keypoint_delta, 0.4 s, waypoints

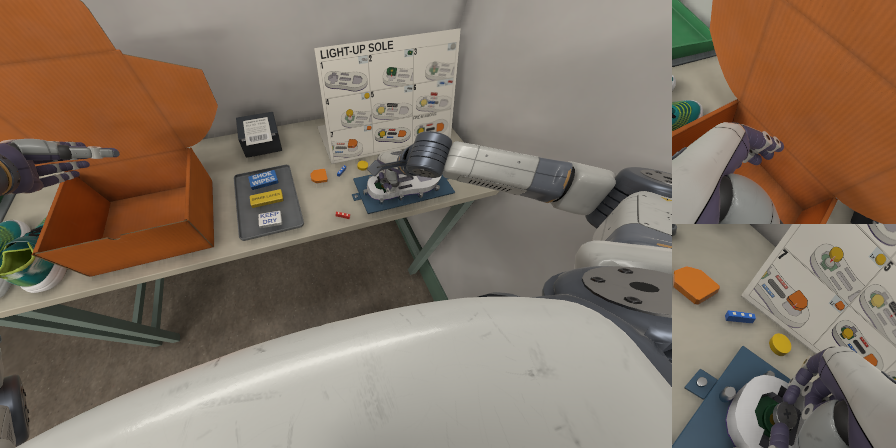R 137 531 456, 0 100 0, -27 0 96, 10, tips 18 29 107, 18 63 108, 6 45 63, -10 43 56, -22 41 51. L -434 306 338, 45 55 71, 89 -26 -36, 96, tips 15 12 123, 21 -106 124, 4 -106 125, -13 -107 122, -28 -104 102. Base. Camera 565, 0 86 52, 100 0 0

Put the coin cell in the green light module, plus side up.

R500506501497501509503501489t500504498i501494497m500500500r500500500l500500500 B500500500
